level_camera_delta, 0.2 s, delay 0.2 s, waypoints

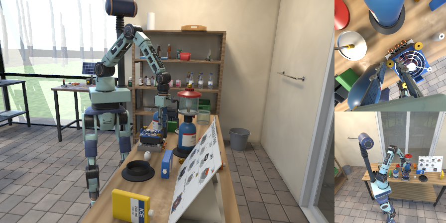R -18 447 1338, 0 100 0, -45 0 -89, 35. Base. Camera 573, 1 26 97, 100 -3 0

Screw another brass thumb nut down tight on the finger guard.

R500500500500449500500 B500500500
